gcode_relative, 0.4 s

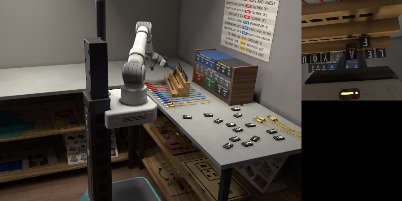R 566 516 132, 84 -26 -47, 30 95 0, 31. Base. Camera -491 -1542 796, 36 85 -38, 92 -38 3

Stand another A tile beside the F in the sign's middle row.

G91 G1 X-0.4 Y2.2 Z-20.5 A0.0 B0.0 C0.5 S21.6
